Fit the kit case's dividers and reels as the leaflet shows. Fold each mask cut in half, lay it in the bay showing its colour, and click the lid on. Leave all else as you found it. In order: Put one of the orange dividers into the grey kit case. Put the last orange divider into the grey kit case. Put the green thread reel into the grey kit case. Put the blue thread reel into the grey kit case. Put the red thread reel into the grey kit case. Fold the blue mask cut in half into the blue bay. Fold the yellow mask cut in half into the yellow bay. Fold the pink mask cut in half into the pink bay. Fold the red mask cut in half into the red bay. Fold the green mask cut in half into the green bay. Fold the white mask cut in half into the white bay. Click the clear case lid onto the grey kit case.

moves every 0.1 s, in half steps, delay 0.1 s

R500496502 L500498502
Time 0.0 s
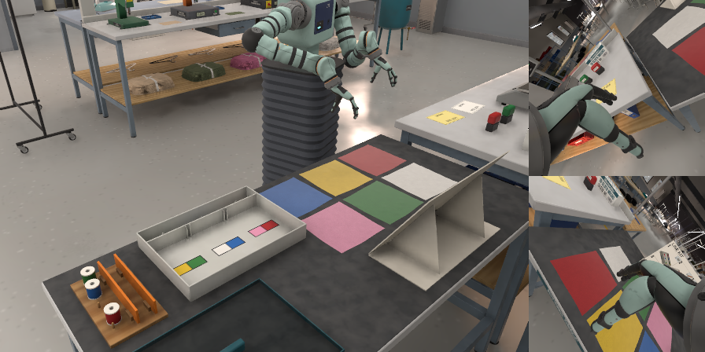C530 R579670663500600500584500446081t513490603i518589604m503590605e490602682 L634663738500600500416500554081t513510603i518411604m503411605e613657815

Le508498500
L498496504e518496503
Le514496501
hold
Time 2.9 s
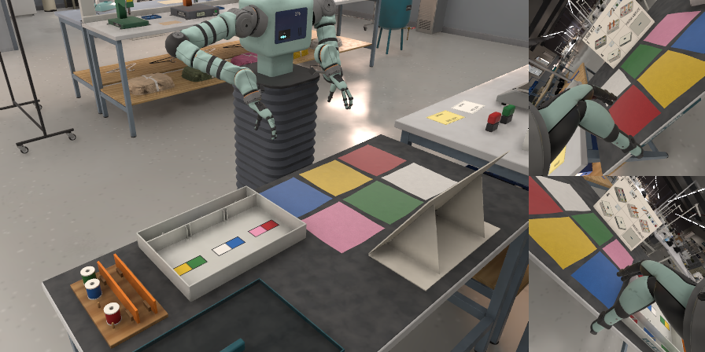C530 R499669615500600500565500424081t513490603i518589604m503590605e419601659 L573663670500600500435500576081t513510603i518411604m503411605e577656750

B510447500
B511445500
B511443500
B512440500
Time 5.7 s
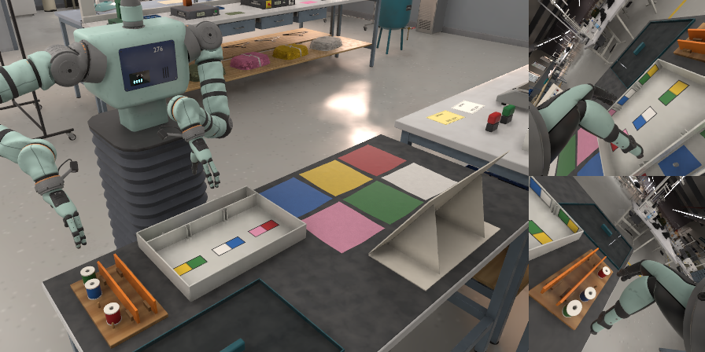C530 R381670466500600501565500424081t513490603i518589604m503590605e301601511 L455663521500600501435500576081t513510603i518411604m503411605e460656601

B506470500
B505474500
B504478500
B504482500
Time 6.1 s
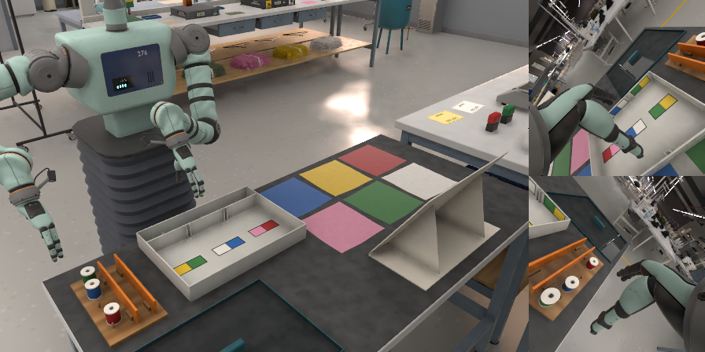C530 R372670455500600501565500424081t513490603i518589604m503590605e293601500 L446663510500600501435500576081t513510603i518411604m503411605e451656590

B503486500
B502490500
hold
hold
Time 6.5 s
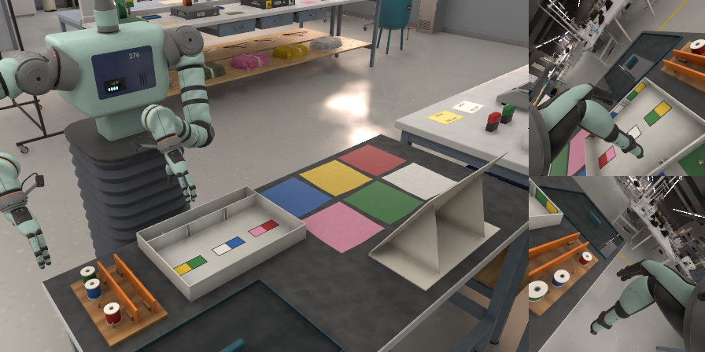C530 R368670450500600501565500424081t513490603i518589604m503590605e289601494 L442663505500600501435500576081t513510603i518411604m503411605e447656585

hold
hold
hold
hold
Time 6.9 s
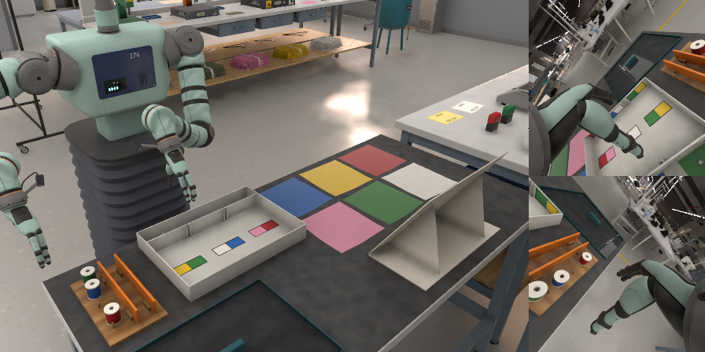C530 R369669450500600500565500424081t513490603i518589604m503590605e289601494 L443663506500600500435500576081t513510603i518411604m503411605e447656585

hold
hold
hold
R506498506500496500500t500502501i500498501m500498500 L509498511500504500500
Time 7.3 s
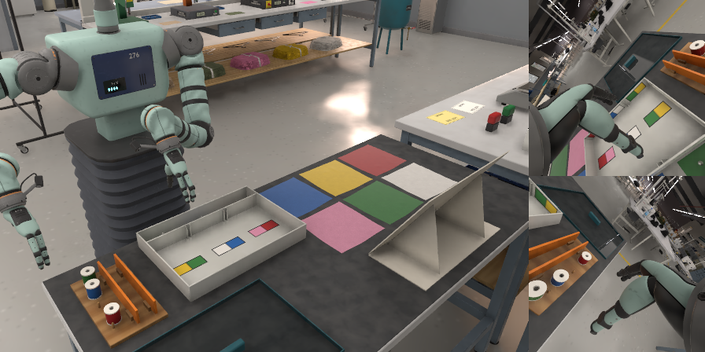C530 R368670450500600501565500424081t513490603i518589604m503590605e289601494 L442663505500600501435500576081t513510603i518411604m503411605e447656585

R512500507500490500500t500507501i500493501m500492500 L517498519500510500500e533500514
R518502507500484500500t500511501i500489501m500488500 L524498527500514500500e557498523
R525502509500478500500t500512500i500488500m500488500 L532500532500518500500e574494530
R531504510500472500500t500512500i500489500m500488500 L542502540500522500500e593486542
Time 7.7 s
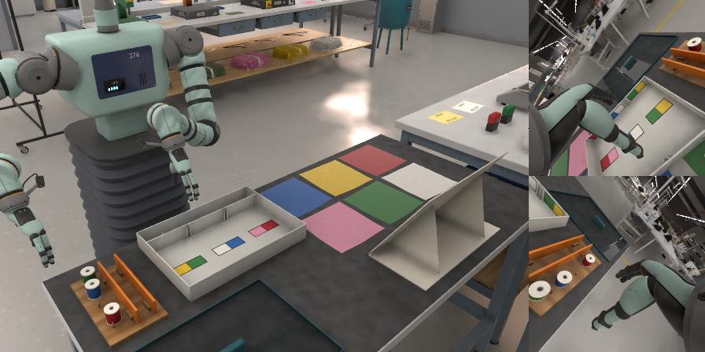C530 R371670450500600501570501429074t513496605i518582606m503583605e290603493 L446663509501600500440500580081t513510603i518411604m503411605e454656588

R535506512498468500500t500512500i500489500m500488500 L551502547500526502500e598482556
R535506512498468500500t500513500i500488500m500488500 L553502553500530502500e584482565
R537506512500466498500t500513500i500489500m500488500 L553502553500530502500
R535506512500466498500t500503500i500499500m500499500 L551500551500528502500
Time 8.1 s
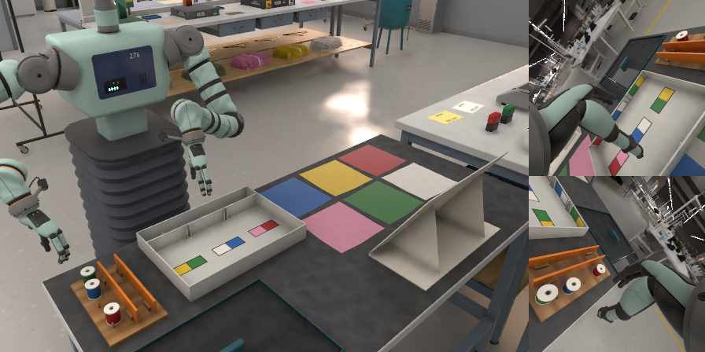C530 R378673452499600500585501447046t513510605i518568606m503568605e293606490 L456664518501600500457500590081t513510603i518411604m503410605e474653600

R535508512500468500500t501512498i500493499m500496499 L551500551500528500500
R535508512500468500500t500501500i500497500m500497500 L551502551500530500500
R537506512500466500500t500504499i500495499m500497499 L553504551500530500500
R537506512500466500500t501514497i500489498m500493499 L553502551500528500500
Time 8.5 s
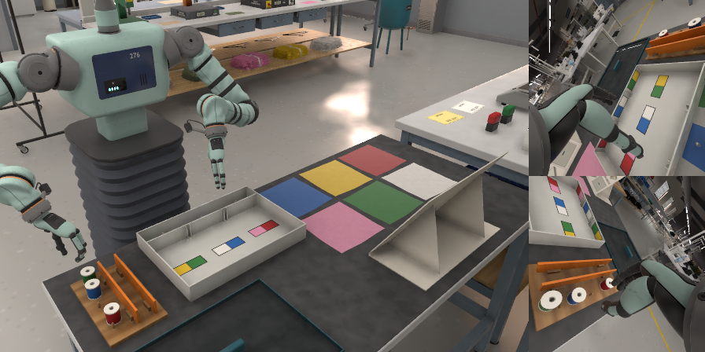C530 R386675455500600500596500471029t513520604i518561605m503562605e299610487 L467665529501600500479500598081t513510603i518411604m503411605e485648617

R537506512500466500500t500501500i500498500m500499500 L553502551500528502500
R535508512500466500500t501509498i500494499m500496499 L553502551500528502500
R535508512500466500500t499492502i500506501m500502501 L553502549500528500500
R535508512500466500500 L551502549502528500500e513468555
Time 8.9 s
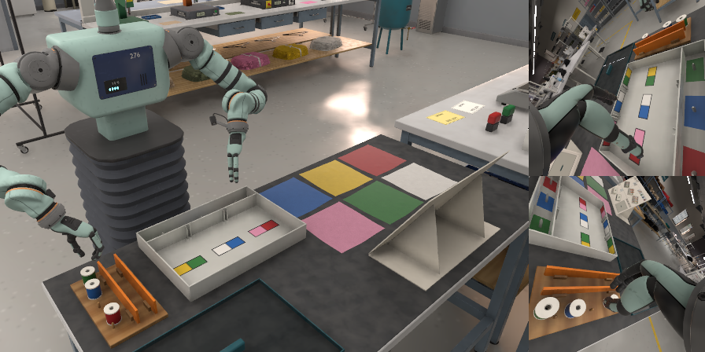C530 R394677457500600500600500497019t513525603i518555605m503559605e307615484 L479666540500600499501501600081t513510603i518411604m503411605e492640634

R537506512500468500500i500505501m500502501 L551504551502528500500e507470550
R537506512500468500500 L551504551500530500500e507470546
R535508512500466500500 L551502551500530500500e506470540
R535508512498466500500 L551502549500528500500e506474532
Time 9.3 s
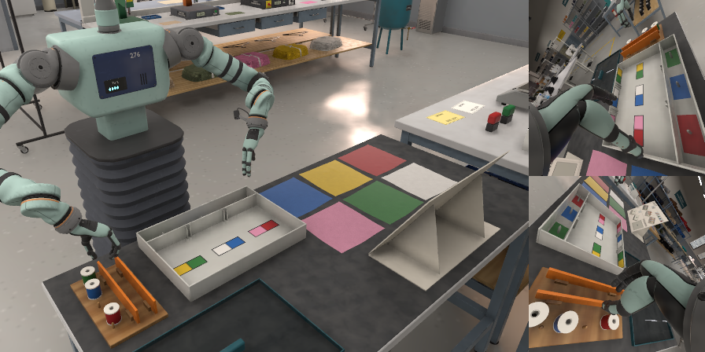C530 R402680459500600501597500523028t513519605i518560605m503560605e316620481 L490667551500600500523500597081t513510603i518411604m503411605e494633645

R537506512498468500500 L551502549500528500500e506476526
R535508510500468500500 L551502549500530498500e505480520
R533506510500468500500 L549502549502528498500e505482514
R531506510500472500500 L543502542502524500500
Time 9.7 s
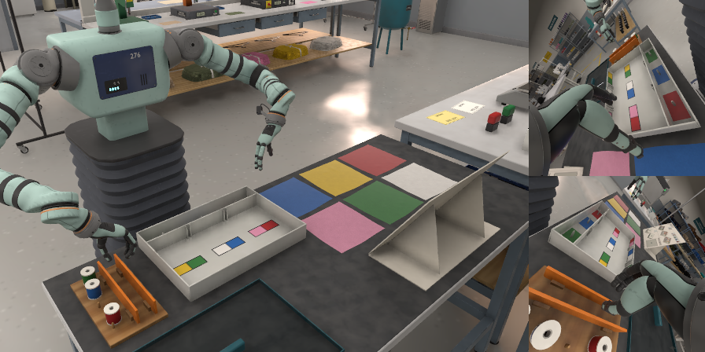C530 R411682461500600500588500547028t512519605i518560605m503560605e327625479 L502668562500600499544501590081t513510603i518411604m503411605e495628652

R524504507500476500500 L536500536500520500500
R516502505498482500500 L526500527500516500500
R510500505498488500500 L515500519502512500500
R504500504 L507498510
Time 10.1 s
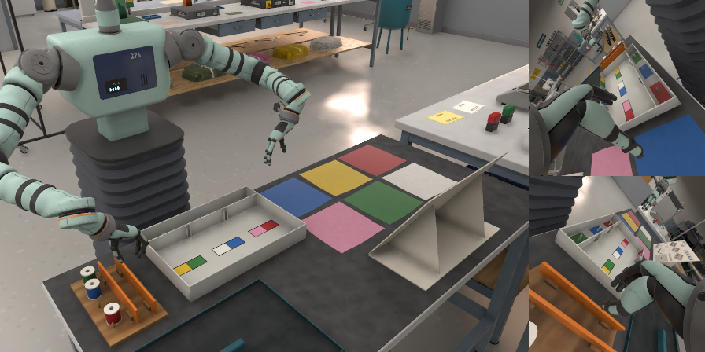C530 R417684463499600500578500563028t512519605i518560605m503560605e337626478 L510669570499600499558501582081t513510603i518411604m503411605e496625653

hold
R498496500500500498500 L498496502500500498500
hold
R498498502500500500500
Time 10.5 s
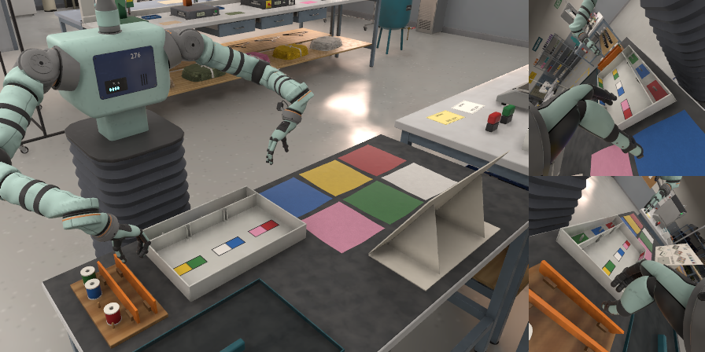C530 R418684463500600500576500565028t512519605i518560605m503560605e338627478 L512669571500600500560500580081t513510603i518411604m503410605e496624653

hold
L498498500
R498496500
R496494500
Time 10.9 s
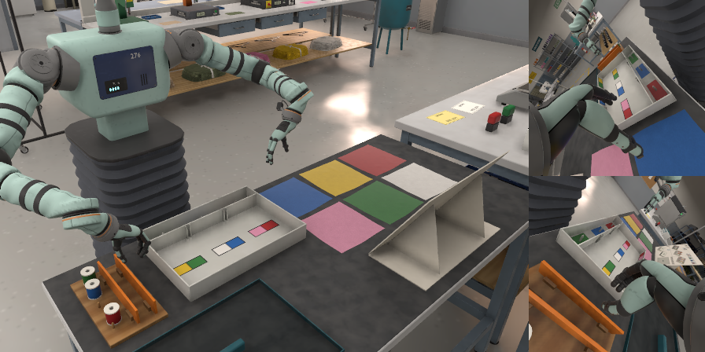C530 R418684463500600500576500565028t512519605i518560605m503560605e338627478 L512669571500600500560500580081t513510603i518411604m503411605e496625653

L496496502
R496496500
hold
L498496500
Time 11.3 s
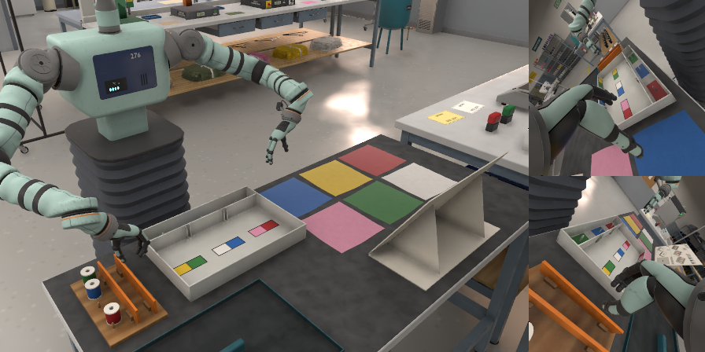C530 R417683463500600500576500565028t512519605i518560605m503560605e338626478 L511669571500600500560500580081t513510603i518411604m503411605e496624654

hold
R498500502
R496504502
R494512502
R494518504
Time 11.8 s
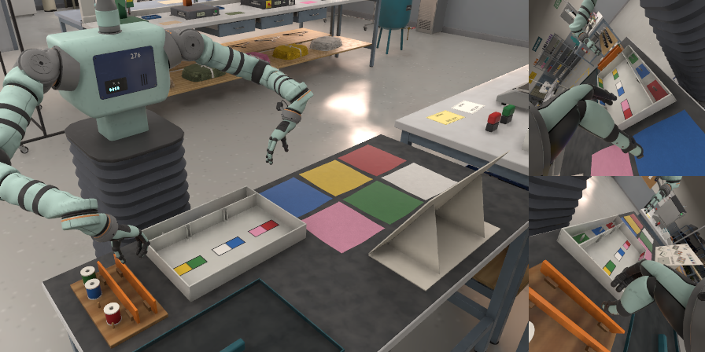C530 R417685463500600500576500565028t512519605i518560605m503560605e338627478 L511669571500600500560500580081t513510603i518411604m503410605e496624654

R492524504
R492530504500502500500
R492534504
R492536504
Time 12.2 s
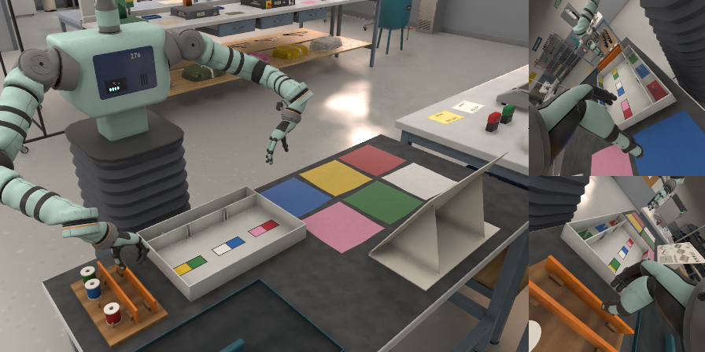C530 R416691464500600500576500565028t512519605i518560605m503560605e338630480 L511669571500600500560500580081t513510603i518411604m503411605e496624654

R494536502
R498536502
R498534502
R498528502
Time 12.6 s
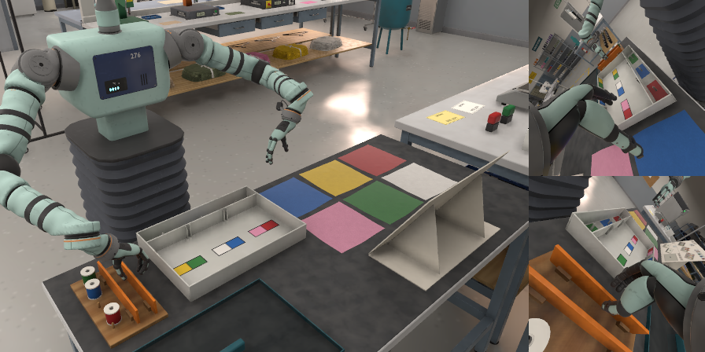C530 R415700464500600500576500565028t512519605i518560605m503560605e339634482 L511669571500600500560500580081t513510603i518411604m503411605e496624654

R498522500
R498516500
R498508500
hold
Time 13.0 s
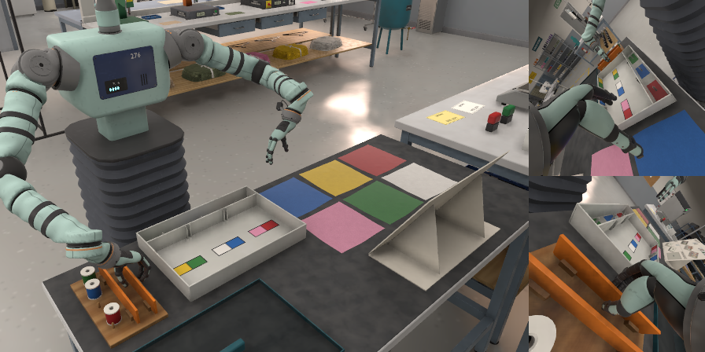C530 R415705464500600500576500565028t512519605i518560605m503560605e342636484 L511669571500600500560500580081t513510603i518411604m503411605e496624654

hold
Rt500503500i500498500m500498500
Rt500506500i500495500m500495500
hold
Rt500505500i500495500m500495500
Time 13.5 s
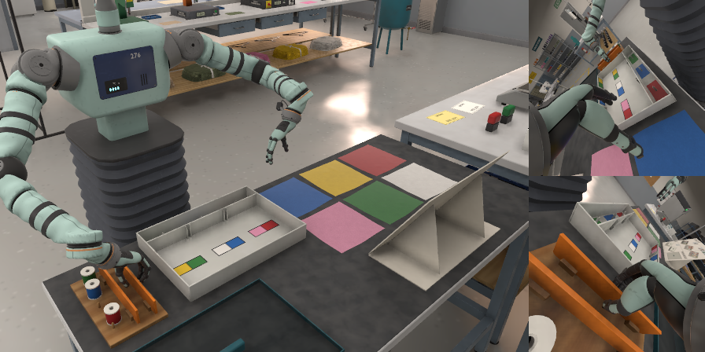C530 R415705464500600500576500565022t513522605i518557605m503557605e342637484 L511669571500600500560500580081t513510603i518411604m503410605e496624654

Rt500505500i500495500m500495500
Rt500505500i500495500m500495500
Rt500505500i500495500m500495500
Rt500505500i500495500m500495500
